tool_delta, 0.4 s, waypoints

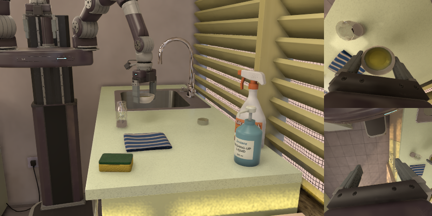R -499 27 1271, 0 100 0, 96 0 27, 94. L -72 284 1238, 0 100 1, 69 0 73, 83. Camera 1315, 0 26 97, 100 0 0

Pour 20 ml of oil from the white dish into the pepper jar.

R500500500500500500500 L491426478500500519497
